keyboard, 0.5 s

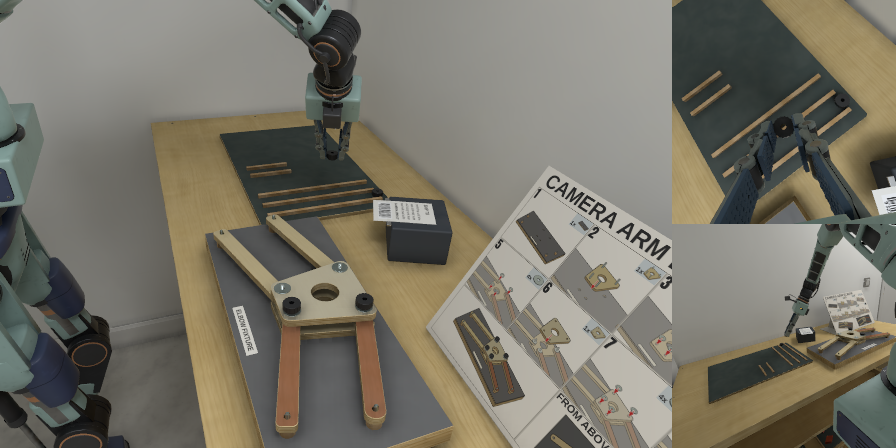R 13 404 927, 2 86 50, 100 0 -4, 23. Base. Camera 541, 3 53 85, 100 -5 0

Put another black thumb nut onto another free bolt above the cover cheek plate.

> d6 f1 s120 q5 x9
